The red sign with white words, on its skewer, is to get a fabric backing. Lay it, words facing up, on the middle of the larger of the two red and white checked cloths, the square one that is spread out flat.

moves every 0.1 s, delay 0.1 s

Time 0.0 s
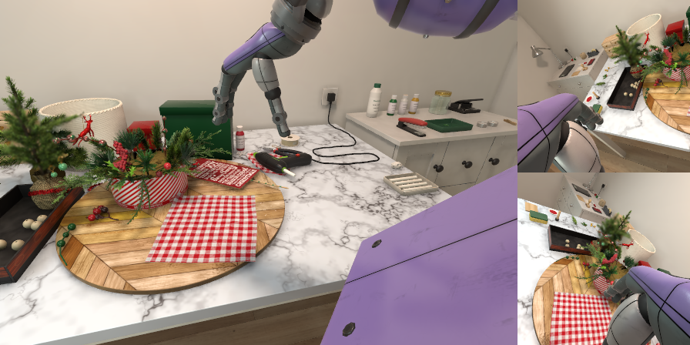C528 R496527350500600500415500553096t515488623i521606624m504606625r487607622e584494308 L447507280500600500585500447096t515512623i521394624m504394625r487393622e426484209

hold
Rm500498500
Ri498500500m500481499r500489501
Ri496500500m500456485r500458494
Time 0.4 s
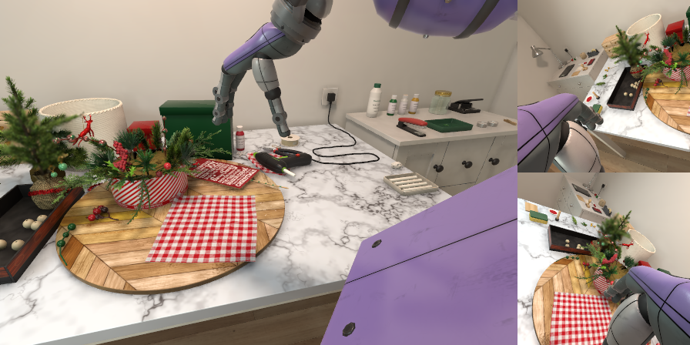C528 R496527350500600500415500553096t515488623i521606624m504605625r487606622e584494308 L447507280500600500585500447096t515512623i521394624m504394625r487393622e426484209

Ri495500500m502445462r502437467
Rm502459456r503449447
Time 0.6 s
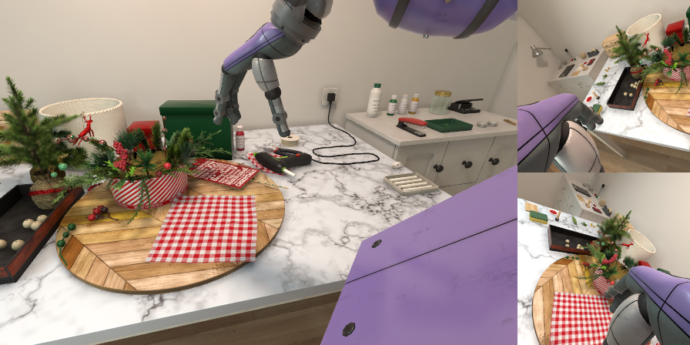C528 R496527350500600500415500553086t515488623i518605624m504572617r487577620e584494308 L447507280500600500585500447096t515512623i521394624m504394625r487393622e426484209

Ri498500500m502482469r502478457
Rr501496479
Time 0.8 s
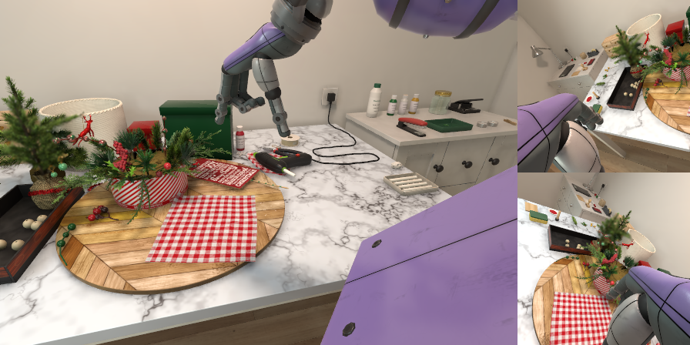C528 R496527350500600500415500553072t515488623i516604624m506545585r490540580e584494308 L447507280500600500585500447096t515512623i521394624m504394625r487393622e426484209

Rm500499494r500499493
Ri500499500m500500495r500500495
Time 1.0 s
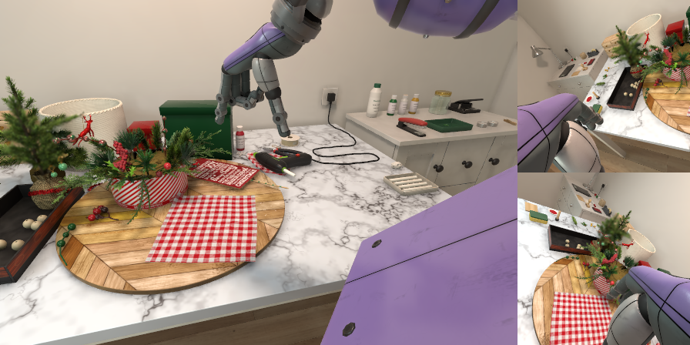C528 R496527350500600500415500553072t515488623i516605624m506543579r490540570e584494308 L447507280500600500585500447096t515512623i521394624m504394625r487393622e426484209

R500504506500503501500t500506501i500494501
R501511514499507502500t500511501i500489501
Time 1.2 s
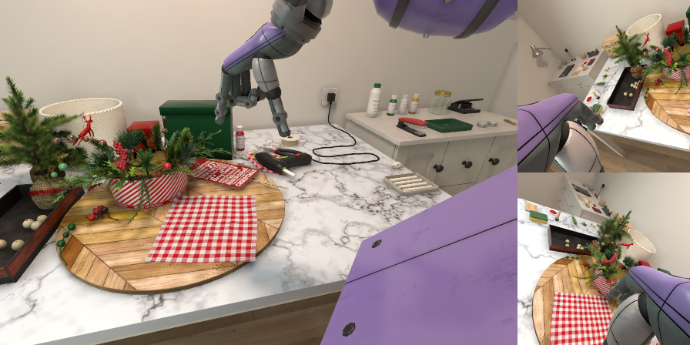C528 R496528350500600500415500553071t515488623i516604624m506544575r490540567e584494308 L447507280500600500585500447096t515512623i521394624m504394625r487393622e426484209

R502518523499511504500t500512501i500486498
R502522530499514505500t500511499i499486492
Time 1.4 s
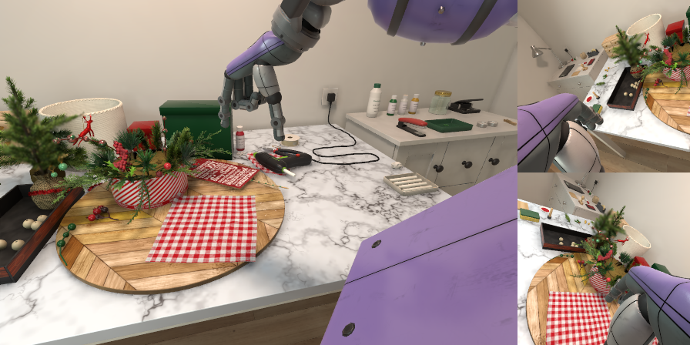C528 R496531354498600499419499559059t515496624i516596625m506544574r490540566e584495308 L447507280500600500585500447096t515512623i521394624m504394625r487393622e426484209

R502525533498516506500t500511494i500486485
R502526534498517506500t500513485i501488485
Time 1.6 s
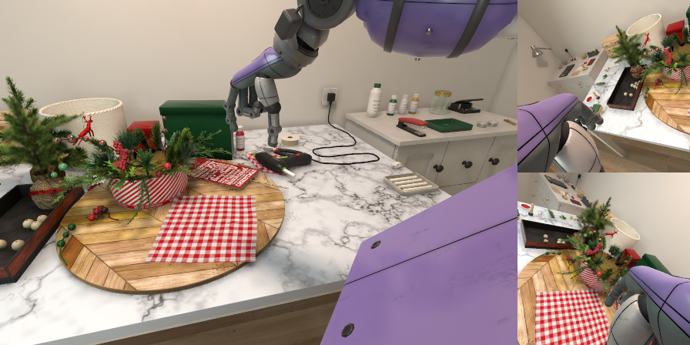C528 R497536361494600499426496568047t515503624i515585620m506544574r490540566e583495309 L447507280500600500585500447096t515512623i521394624m504394625r487393622e425484209

R503527535499518506500t500511484i501490491
R503527536499518506500t500509488i501490497
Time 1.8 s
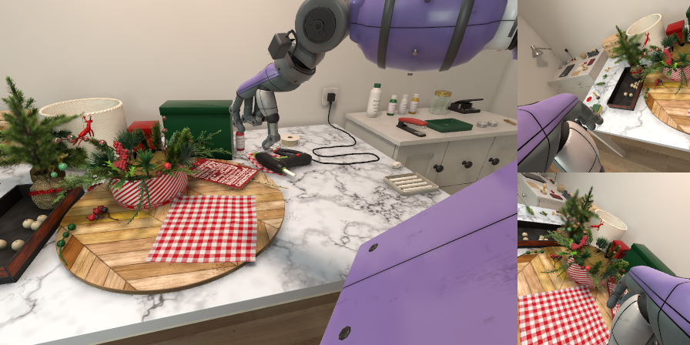C528 R497542368489599498436495577033t516512615i516577609m506544574r490540566e582496311 L447507280500600500585500447096t515512623i521394624m504394625r487393622e425484209

R503527535499517506500t501510495i501495500
R502527535499517507500t502510498i501495500
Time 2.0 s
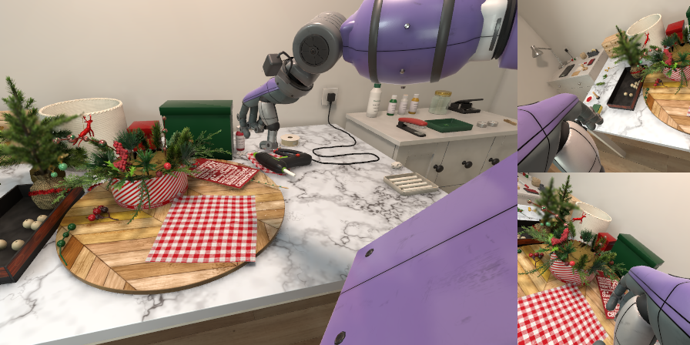C528 R498548376484599498447493585025t516517607i517571608m506544574r490540566e581496313 L447507280500600500585500447096t515512623i521394624m504394625r487393622e425484209

R502527534499517506500t501505500i500499500
R502527534499518506500t500503498i501493497m500500498r500500498
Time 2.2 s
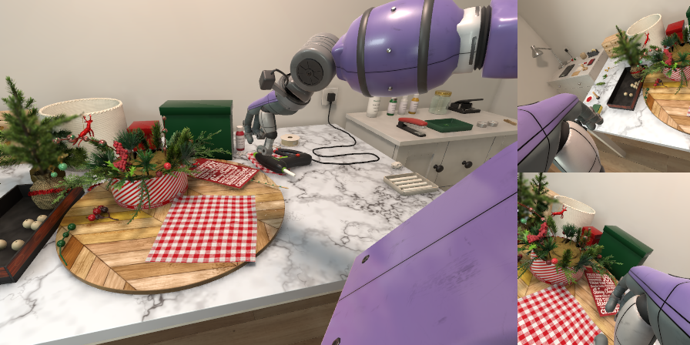C528 R498553384479598500459492591018t517524607i517569608m506544574r490540566e578497316 L447507280500600500585500447096t515512623i521394624m504394625r487393622e425484209

R502527535499518506500t499497500i500497500m501500500r501500500
R502527536499518506500t500502500m500500501r500500501
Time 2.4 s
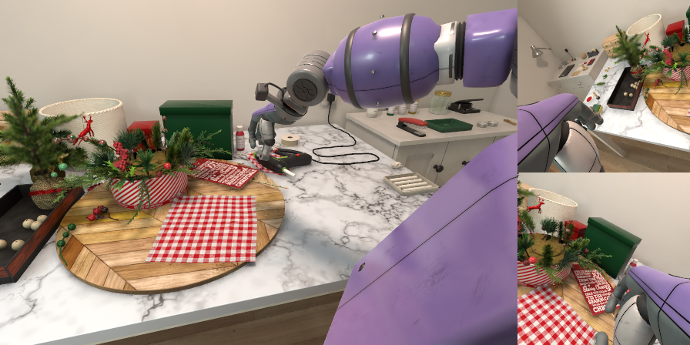C528 R498561393474596502475491596015t517525606i518565606m506544573r490540565e574501322 L447507280500600500585500447096t515512623i521394624m504394625r487393622e426484209

R502527535499518507500t501503501r500500501
R502527534499517507500
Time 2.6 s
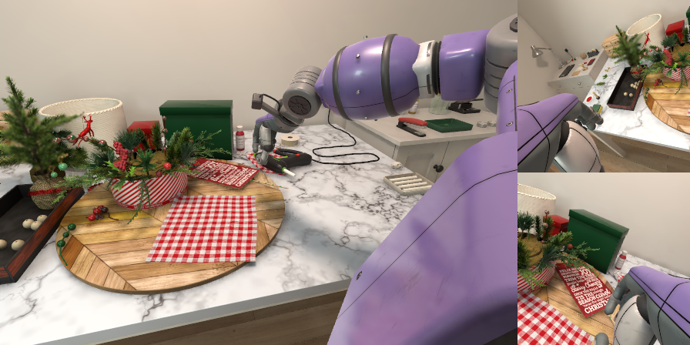C528 R499565399471596504485492599015t517525606i517566608m506543574r490540566e573504324 L447507280500600500585500447096t515512623i521394624m504394625r487393622e425484209

R502526535499517506500t500505498i501493497m500500499r500500499e489535518
R501526535499517506500t501512495i503487494m500500497r500500497e488545518
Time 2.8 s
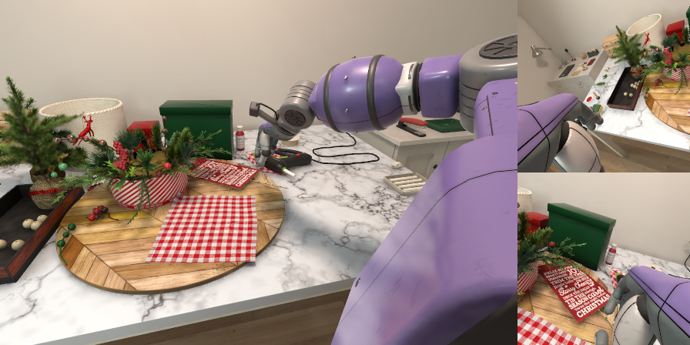C528 R499571407467594506498492600013t517527607i517566608m506543574r490540566e571510328 L447507280500600500585500447096t515512623i521394624m504394625r487393622e425484209

R501525533499517506500t500501500i500501500m500501500r500500501e491564515
R504522530499515505500t500497502m500500501r500500501e488581509
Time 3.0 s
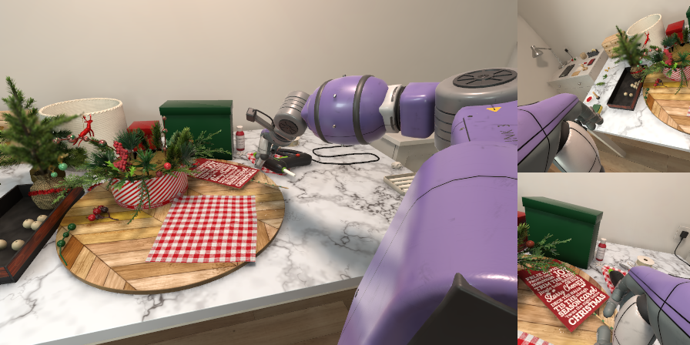C528 R499577414463593510511494599002t518534604i519557604m506543572r490540565e568519332 L447507280500600500585500447096t515512623i521394624m504394625r487393622e426484209

R505521527499514504500m500500502
R501522526499514505500t500497501
